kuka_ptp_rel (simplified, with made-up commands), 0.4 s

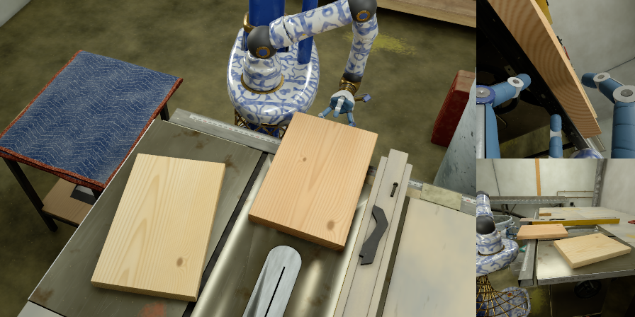R joints -92 58 6 123 113 -94 62, 253 259 871, 96 -30 0, -25 -82 51, 77, tips 0 -46 146, 41 24 147, -40 23 146. Torso joints 490. Camera 1386 58 2110, -61 -7 -79, -9 100 -2

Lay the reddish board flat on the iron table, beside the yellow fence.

PTP_REL {A1 -0.45, A2 -4.83, A3 0.98, A4 0.23, A5 1.06, A6 -2.35, A7 -3.94}
GRIP(76.8)
